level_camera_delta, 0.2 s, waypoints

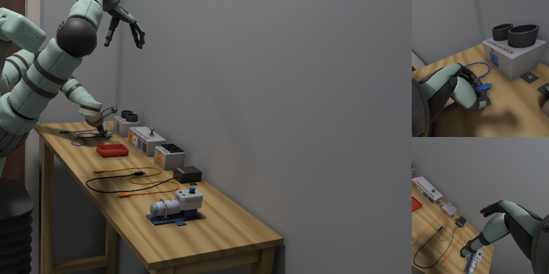R -224 186 1570, 0 100 0, 87 0 49, 81, tips 13 -10 103, 18 89 104, 3 90 105. L -334 615 2034, 45 87 22, 44 0 -90, 3, tips 15 -27 90, 15 -48 91, 5 -37 55. Base. Camera 614, 3 27 96, 100 -9 0

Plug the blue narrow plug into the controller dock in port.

R500500500 L498486502500500500497t500492496i501508496m500499498 B500500500
